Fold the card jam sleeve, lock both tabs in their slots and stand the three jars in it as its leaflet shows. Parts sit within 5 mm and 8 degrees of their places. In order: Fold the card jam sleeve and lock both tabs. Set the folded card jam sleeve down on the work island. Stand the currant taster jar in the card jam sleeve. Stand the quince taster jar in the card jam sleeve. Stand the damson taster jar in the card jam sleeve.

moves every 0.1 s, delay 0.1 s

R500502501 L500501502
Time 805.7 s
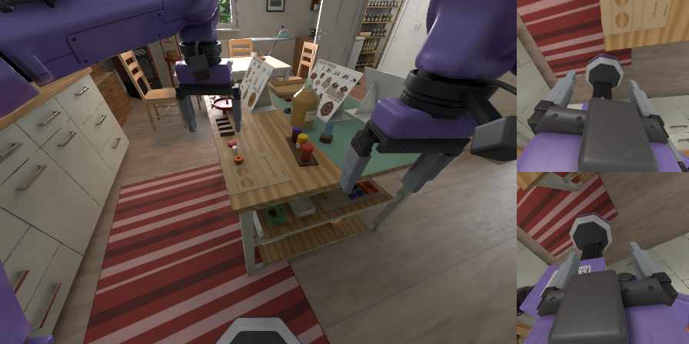C543 R544554293500600501600500500094e609532255 L472552337500600500600500500094e424520276

B503500505
B511500516
R499501503 B521501532
R498501506 B530501548
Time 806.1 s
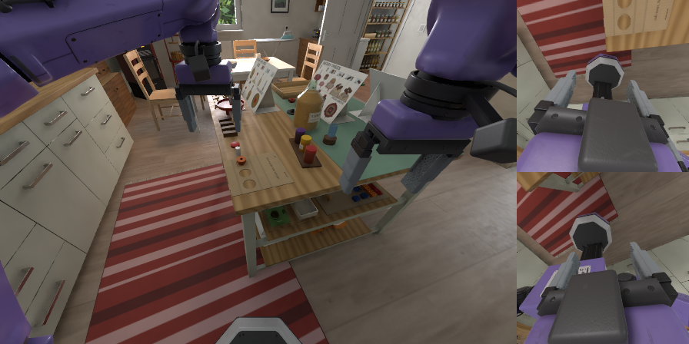C543 R544554293500600501600500500094e609532256 L471551337500600501600500500094e424520277

L498503506 B538502559
R497501504 L498502504 B543502566
L499501501 B547503573
B546503571
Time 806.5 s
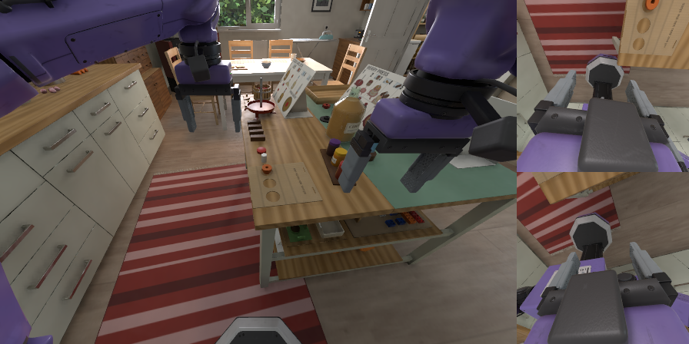C543 R544554293500600501600500500094e609532249 L471552337500600500600500500094e425520275

B543503565
B536502555
B528501543
R501500498 B519501528
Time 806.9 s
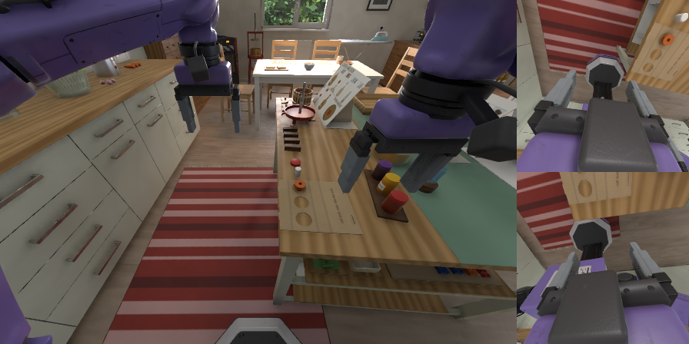C543 R544554293500600500600500500094e609531254 L471552337500600500600500500094e424519275

L502499500 B509500514
hold
hold
hold
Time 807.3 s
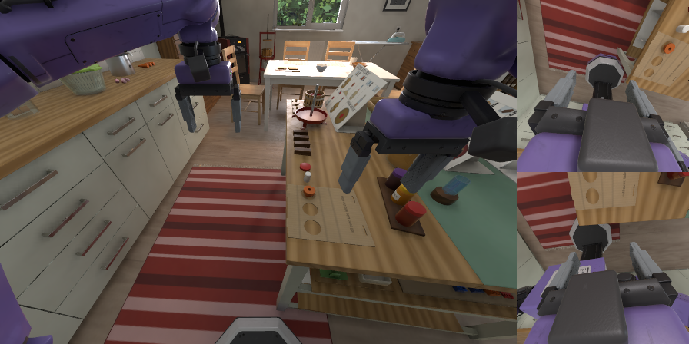C543 R544554293500600501600500500094e609532255 L471552337500600501600500500094e424520276

R500501502
hold
hold
hold
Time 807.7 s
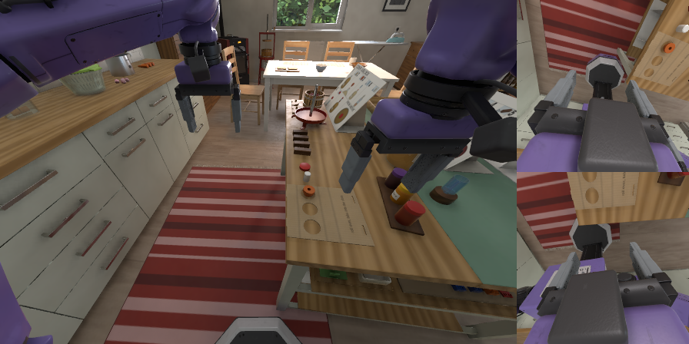C543 R544554293500600501600500500094e609532255 L471552337500600500600500500094e424519276

R499511507500509500461e506507501 L500501501
R498521514500520500500e508512508
R497535524500533500500e508516513
R496543529500542500500
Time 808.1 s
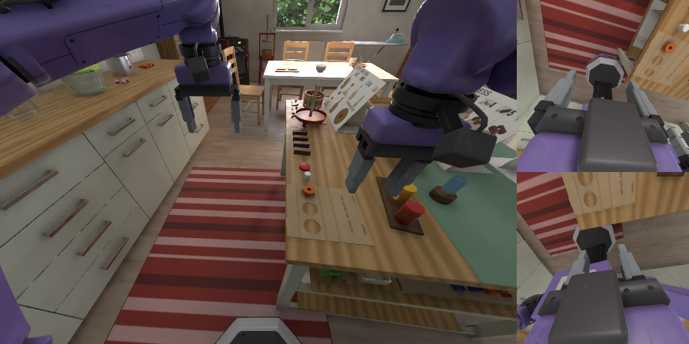C543 R544561297501600501597499477055e610535260 L471552337500600500600500500094e424519276

R494549532500548500500
R494550533500550501500
R494551534500551501500
R494551534501551501500e501511512
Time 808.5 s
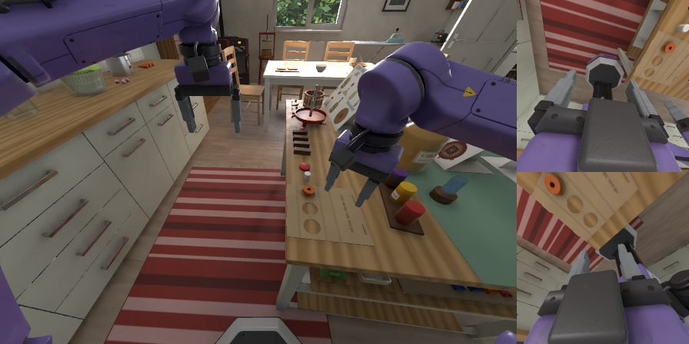C543 R542579309501600500564499423055e610541268 L471552337500600500600500500094e424519276

R494552534501551500500 L501501503
R494551533501550500500
R495551528500543501500
R496549522501533501500
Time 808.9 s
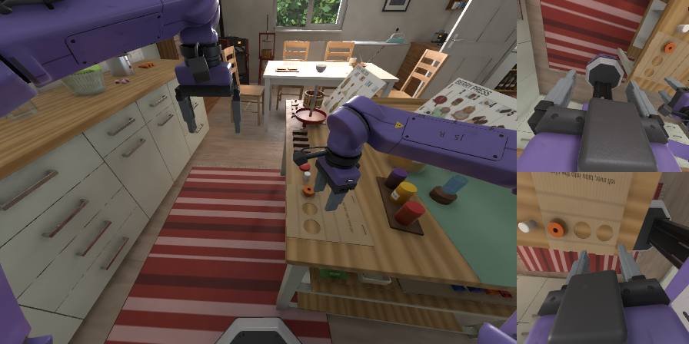C543 R540598321501600499506499400055e608546276 L471552337500600500600500500094e424520276

R498548513501519501500
R499545507501508500500
R499539504
R499531503
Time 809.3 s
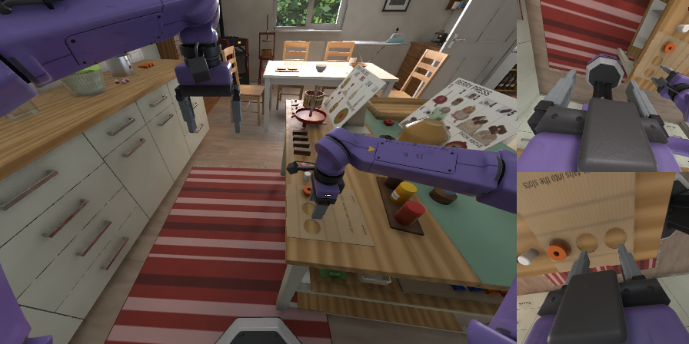C543 R539616324500600500489500401055e607552281 L471552337500600500600500500094e424520276

R499520502
hold
hold
R500501501
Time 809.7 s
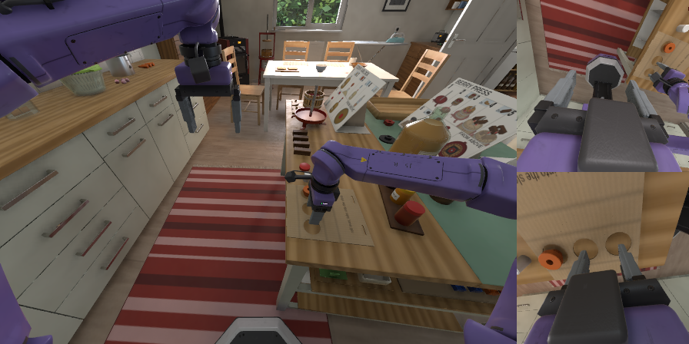C543 R539620324500600500489500401055e608554282 L471552337500600500600500500094e424520276

hold
R500505502
R500511503500501501500
R499517504
R499517503
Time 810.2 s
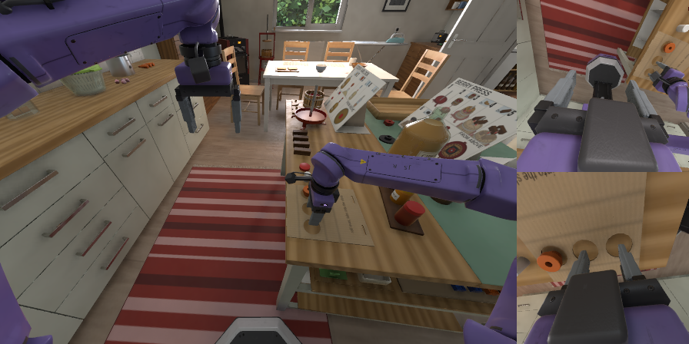C543 R539624325500600500488500401055e608555282 L471552337500600500600500500094e424520276

R499513502
R500508501
hold
hold
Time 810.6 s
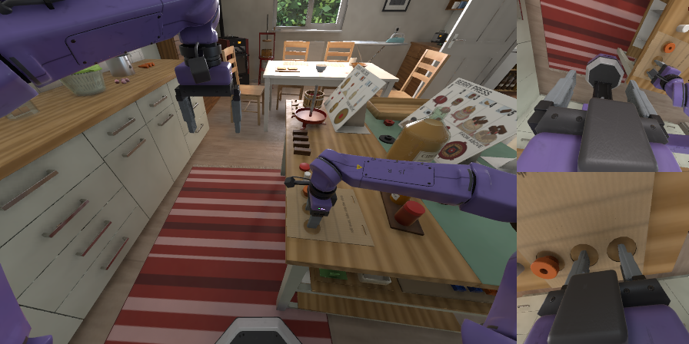C543 R539626325499600500488500401055e608556283 L471552337500600500600500500094e424520276

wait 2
R499501502
R499502503
R499502504
R500502503
hold
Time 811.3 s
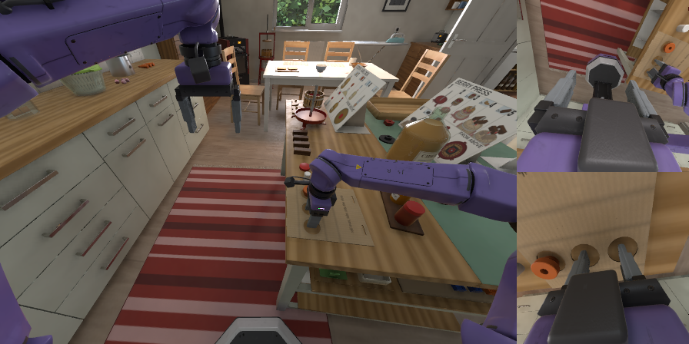C543 R539626325499600500488500401055e608556283 L471552337500600500600500500094e424520276

hold
R500501501499500500460 L500501502500500500460
R499501502499500500460 L500501502500500500460
R499501502500500500460 L500501502500500500460
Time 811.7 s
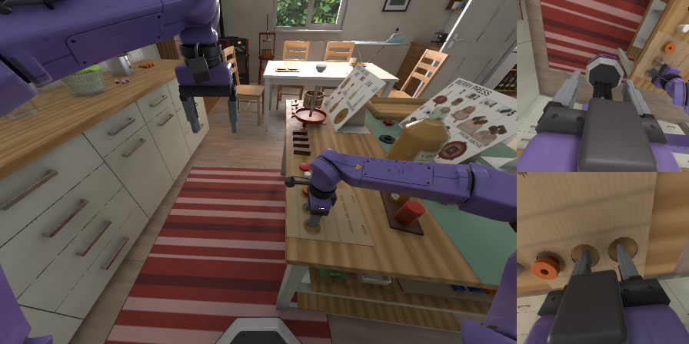C543 R539626325499600500488500401023e607556283 L471552337500600500600500500054e424520276

R499502501500500500477 L500500502500500500480
R500502501
hold
hold
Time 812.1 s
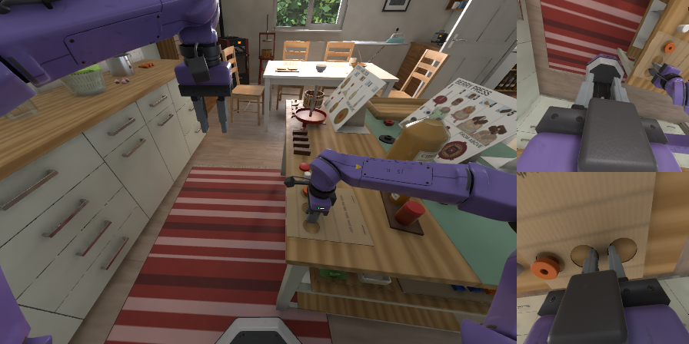C543 R539626325499600500488500401022e607556283 L471552337500600501600500500034e424519276

hold
hold
hold
L501502504
L501502505
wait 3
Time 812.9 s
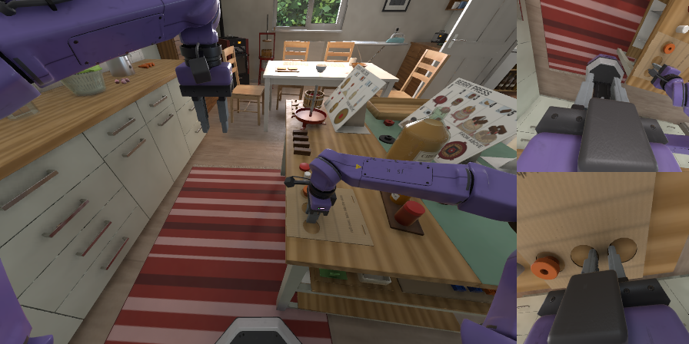C543 R539626325499600500488500401022e607556283 L471552337500600501600500500034e424520276

R500498501
R500495500
R500491500
R499488500
R499486501
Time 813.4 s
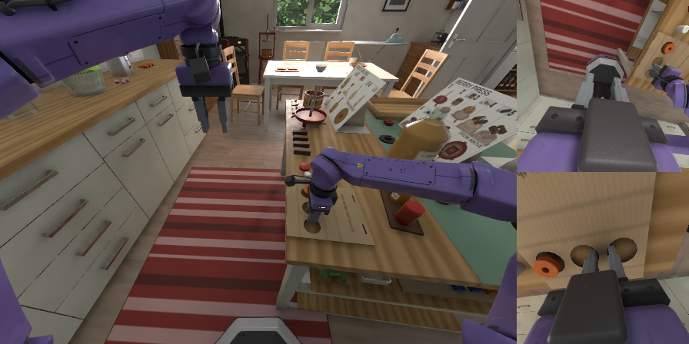C543 R539624325499600500488500401022e608555282 L471552337500600501600500500034e424520276

R499485502
R500483502
R500481502
R499478501
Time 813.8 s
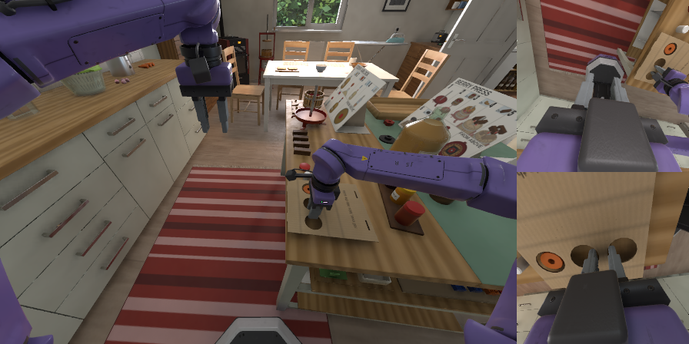C543 R539617325499600500488500401022e608553281 L471552337500600501600500500034e424520276

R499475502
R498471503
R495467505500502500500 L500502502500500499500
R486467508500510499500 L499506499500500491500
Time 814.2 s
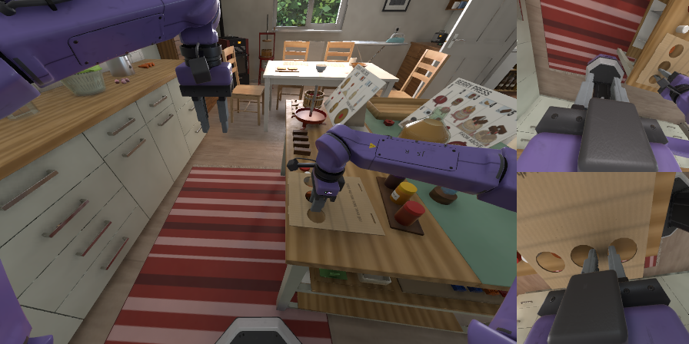C543 R539607325499600500488500401022e606548280 L471552337500600501600500500034e424520276

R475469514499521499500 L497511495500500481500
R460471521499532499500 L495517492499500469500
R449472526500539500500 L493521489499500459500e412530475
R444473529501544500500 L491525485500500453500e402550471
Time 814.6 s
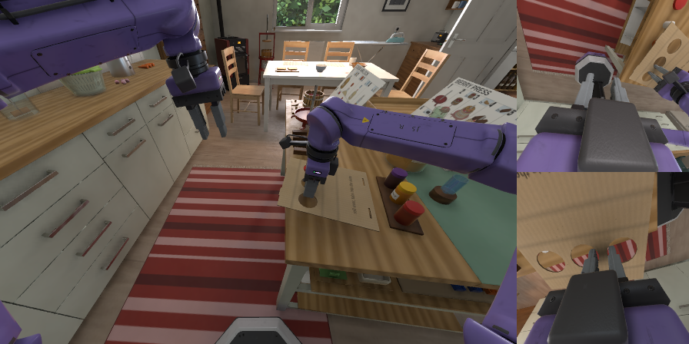C543 R526593332500600499452499412000e593541287 L470558334534594500594466500034e403525273

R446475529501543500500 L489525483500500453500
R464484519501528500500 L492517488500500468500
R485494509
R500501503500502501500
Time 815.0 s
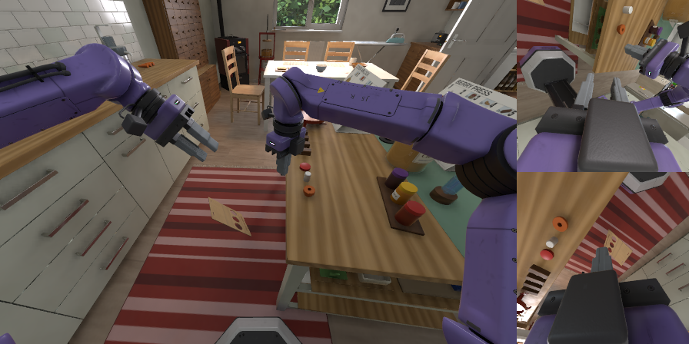C543 R512586338501600500422501437000e579538292 L468564329571571501571429500034e382542267

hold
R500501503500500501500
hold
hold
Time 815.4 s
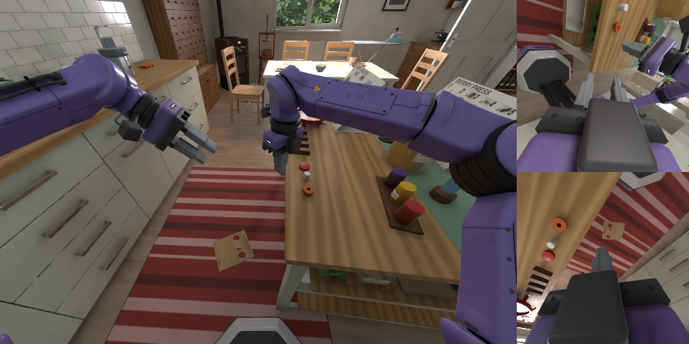C543 R512586339500600500422500437000e578539292 L467564329570571500571430500034e380542267

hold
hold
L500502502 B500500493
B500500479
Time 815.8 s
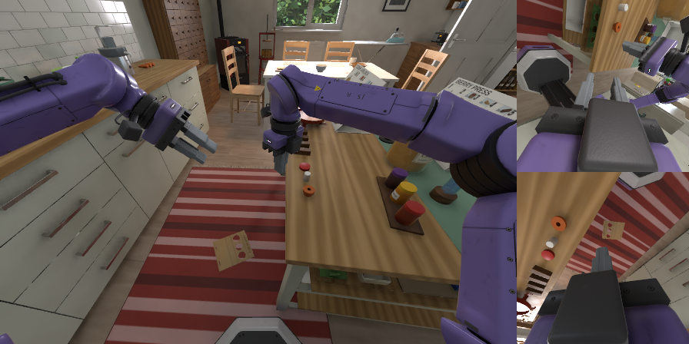C543 R512586339500600500422500437000e578539292 L467564329570571500571430500034e380542267

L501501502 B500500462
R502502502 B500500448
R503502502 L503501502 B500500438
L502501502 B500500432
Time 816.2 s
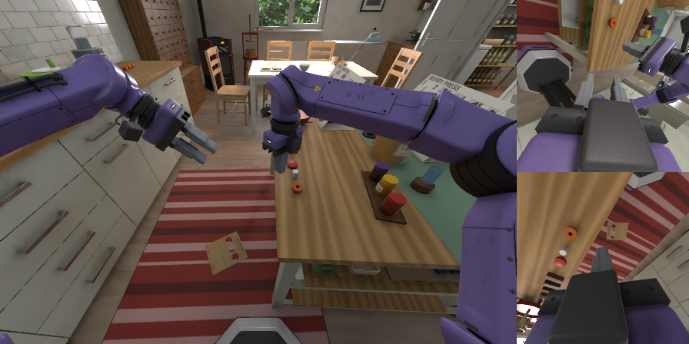C543 R512586338500600500422500437000e578539291 L468565329570571500571430500034e380542266

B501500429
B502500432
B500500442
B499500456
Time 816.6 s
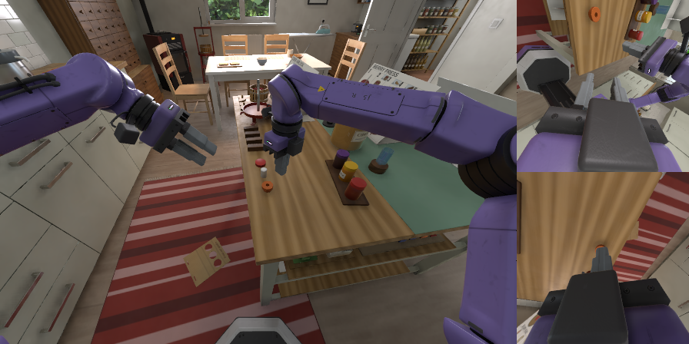C544 R512587334500600499422499437000e582538283 L468565324570571500571430500034e380542260

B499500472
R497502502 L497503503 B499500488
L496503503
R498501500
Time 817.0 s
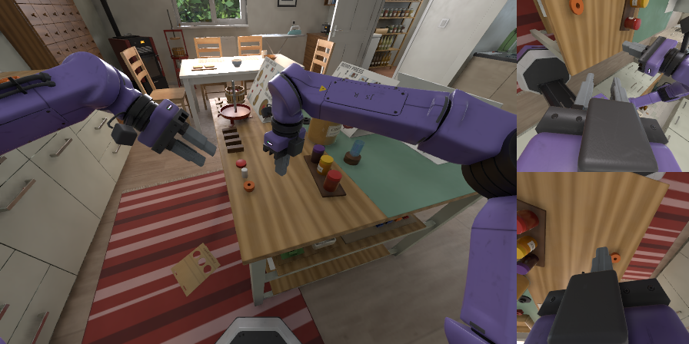C544 R512586334500600500422499437000e580538285 L468565324570571500571430500034e378542258

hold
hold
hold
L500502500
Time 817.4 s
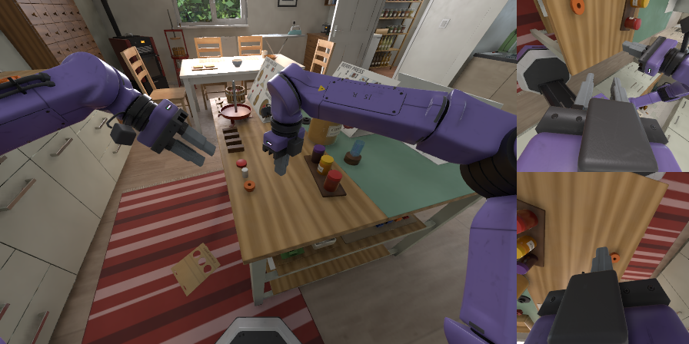C544 R512586334500600500422500437000e580538285 L467565324570571500571430500034e378542259

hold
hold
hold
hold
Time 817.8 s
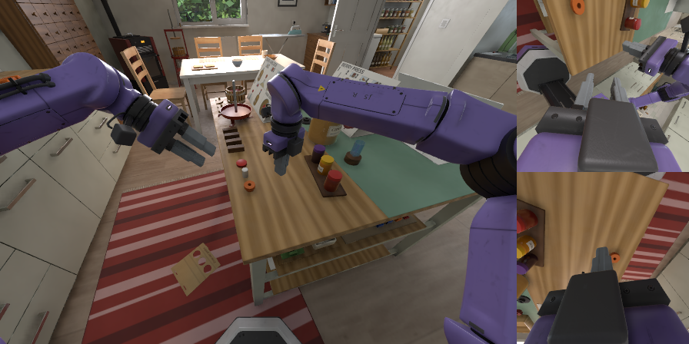C544 R512586334500600500422500437000e580538285 L467565324570571500571430500034e378542259

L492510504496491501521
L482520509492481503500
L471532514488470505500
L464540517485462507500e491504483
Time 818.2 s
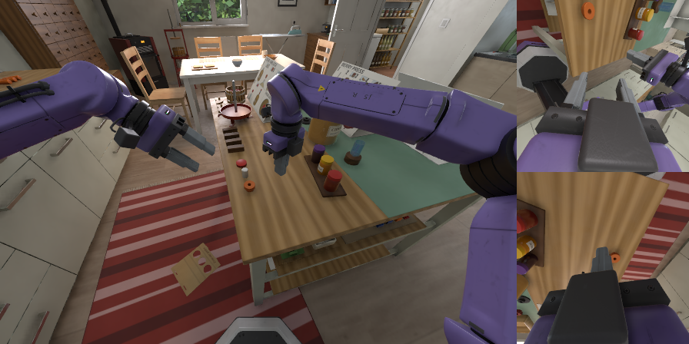C544 R512586334500600500422500437000e580538285 L462571327567574508571433521055e376543255

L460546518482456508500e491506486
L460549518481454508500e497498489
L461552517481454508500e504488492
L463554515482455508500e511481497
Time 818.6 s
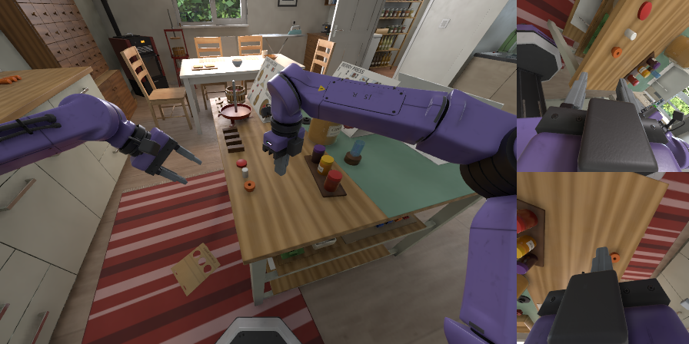C544 R512586334500600500422500437000e580538286 L445591335547585524544454577055e374544251

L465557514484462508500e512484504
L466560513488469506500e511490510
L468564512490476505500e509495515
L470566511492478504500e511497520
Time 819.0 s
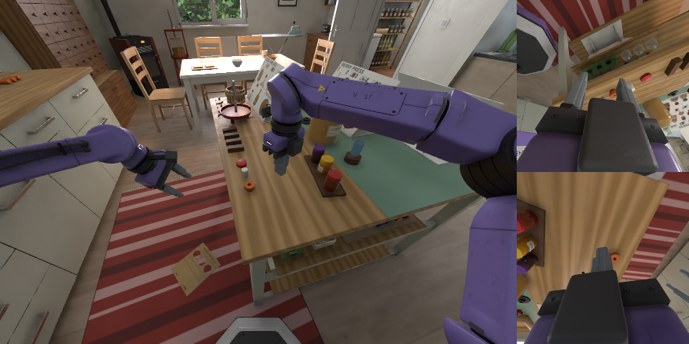C544 R512586334500600500422500437000e580538285 L433614339531592525512470595055e378540254

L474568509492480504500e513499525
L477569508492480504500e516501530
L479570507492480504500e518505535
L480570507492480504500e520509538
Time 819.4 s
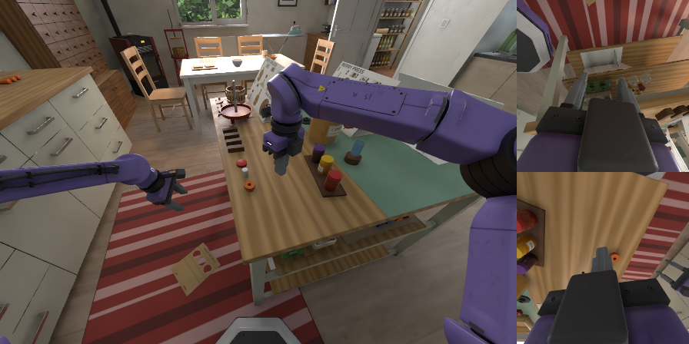C544 R512586334500600500422500437000e580538285 L425636342521595522490480597055e383541265

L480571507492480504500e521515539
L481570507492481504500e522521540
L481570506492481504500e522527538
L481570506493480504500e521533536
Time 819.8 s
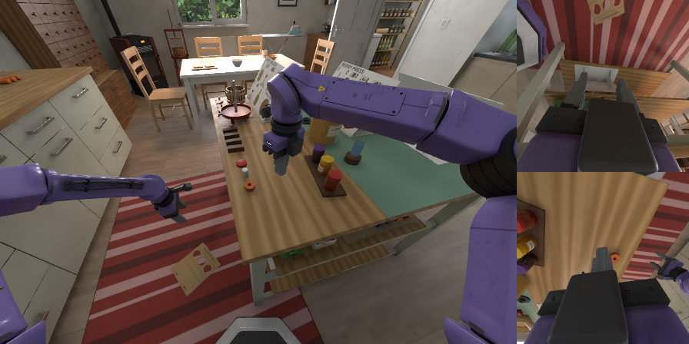C544 R512586334500600500422500437000e580538285 L417665345511598514463491593055e391550281

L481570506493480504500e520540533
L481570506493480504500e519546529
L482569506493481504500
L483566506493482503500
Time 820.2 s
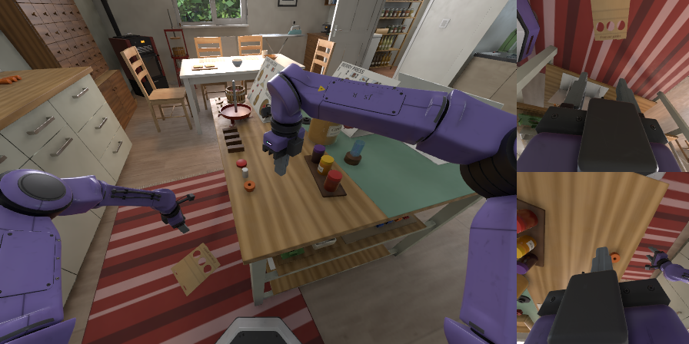C544 R512586334500600500422500437000e580538285 L410688347504600506443497582055e398568293

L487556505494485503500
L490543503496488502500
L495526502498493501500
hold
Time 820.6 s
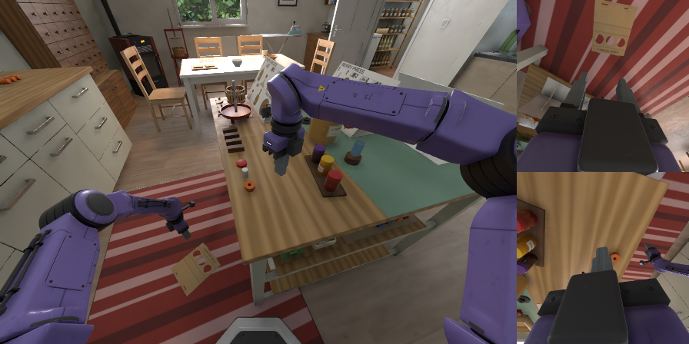C544 R512586334500600500422500437000e580538285 L406705348500600500430500571055e404585296

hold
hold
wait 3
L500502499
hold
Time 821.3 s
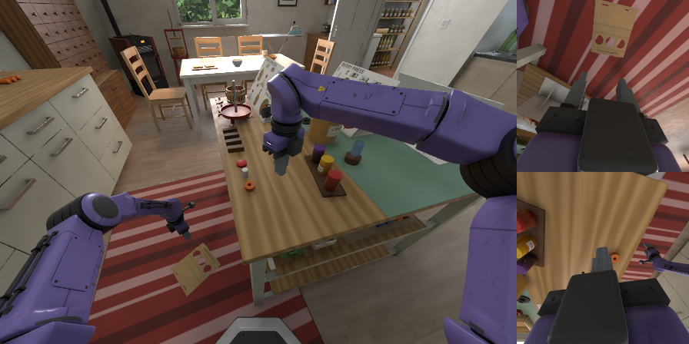C544 R512586334500600500422500437000e580538285 L406705348500600500430500572055e404586296

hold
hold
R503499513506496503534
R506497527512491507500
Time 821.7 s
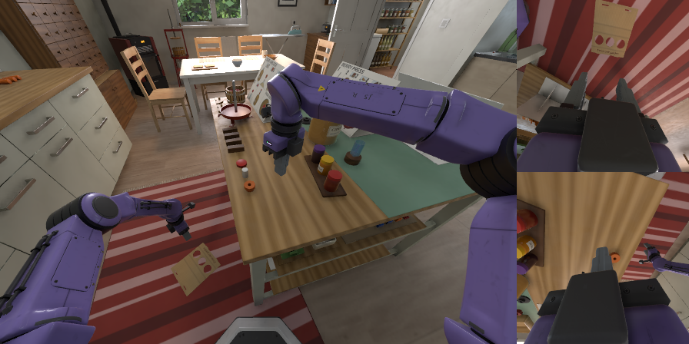C544 R512586334500600500422500437000e580538285 L406705348500600500430500572055e404585296

R510493540519487510500
R511489545523485510500
R513483548528484510500
R514476550532484510500
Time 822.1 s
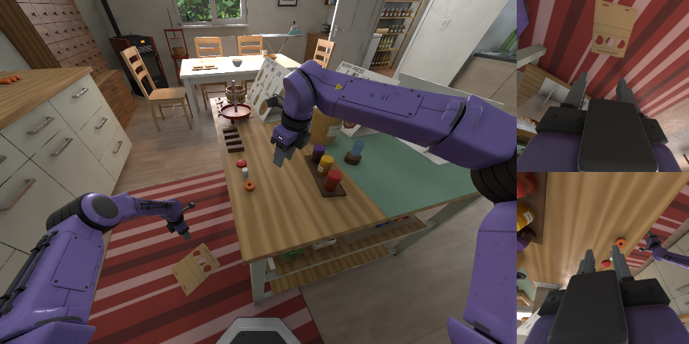C544 R516582351484595527436511424034e589542284 L406705348500600500430500572055e404585296

R517468550536483509500
R521461549539483507500
R525452544542483505500
R528444538545484504500
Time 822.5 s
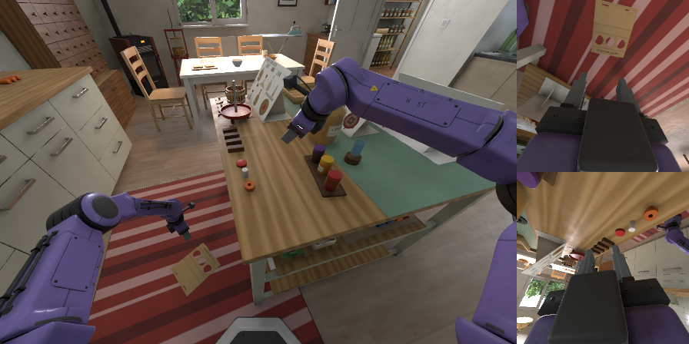C544 R522570368468574559449538423034e602549279 L406705348500600500430500572055e404585296

R533436529548485501500
R537431518551487499500
R541428505553489496500
R543428491554490493500
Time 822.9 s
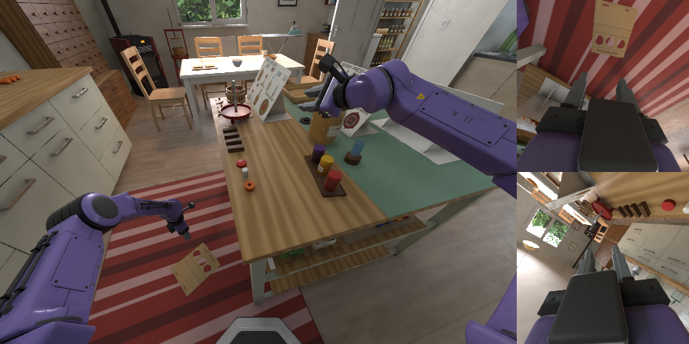C544 R535546378454529584461579452034e614558270 L406705348500600500430500572055e404585296

R544429475556493489500
R544434462556495487500
R540443451554498485500
R536452443552500485500e517508459
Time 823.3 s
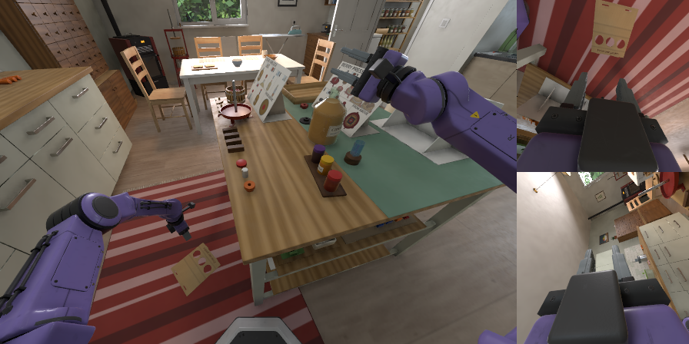C544 R551519368446476581477596514034e624565256 L406705348500600500430500572055e404585296

R529465434551501482500
R525475424552501480500
R519488418552503477500
R514499416551504476500
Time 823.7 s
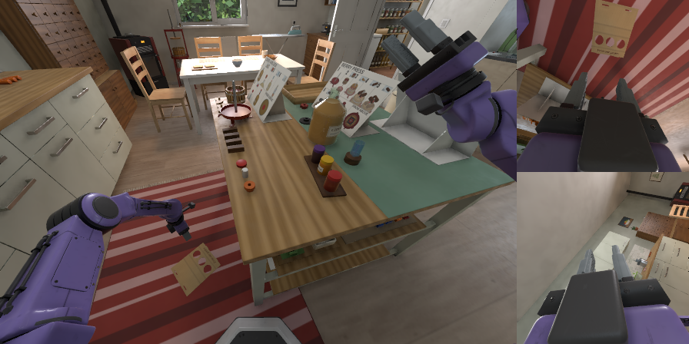C544 R563506342437444554499569572034e629573240 L406705348500600500430500572055e404586296

R508513417549504474500
R504524420547504473500
R500534427544504472500
R498541433541503472500
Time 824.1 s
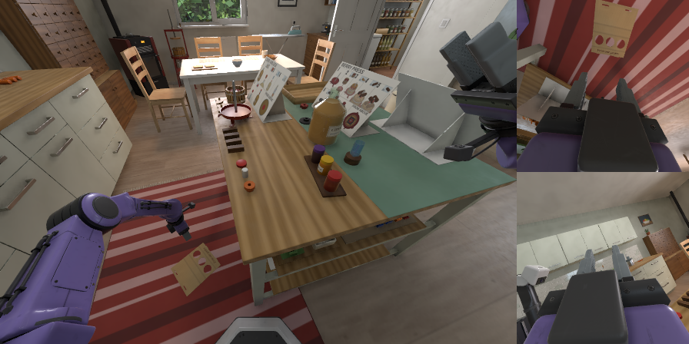C544 R566511312420444522519511597034e630585227 L406705348500600500430500572055e404586296

R497547441537502472500
R497552448534502473500
R498553456531501474500
R499552463527501475500
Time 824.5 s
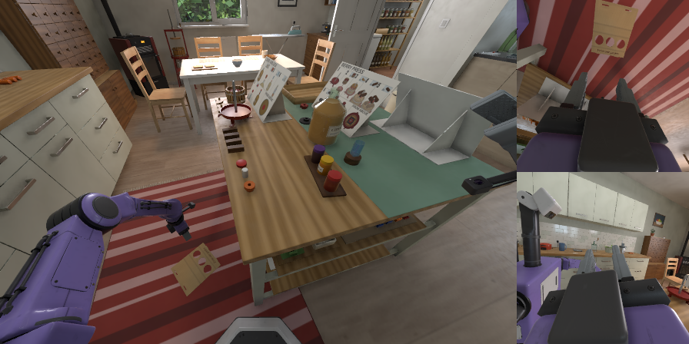C544 R565529290405469505519459589034e627596217 L406705348500600500430500572055e404586296

R500548470523500477500e494512485
R502544475519499479500e495509487
R501531483513499485500
R501516492507499492500
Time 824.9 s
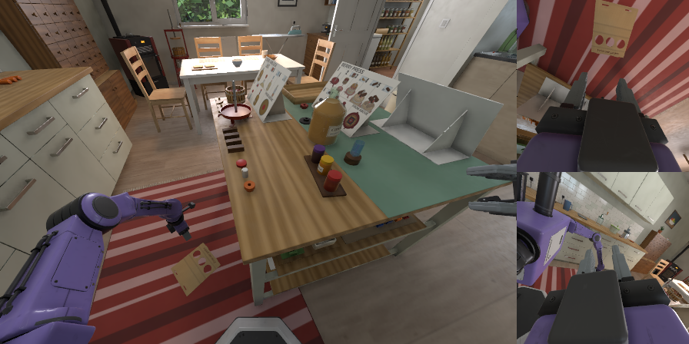C544 R566546279400495501504432573034e624601211 L406705348500600500430500572055e404585296

hold
hold
hold
R499501500
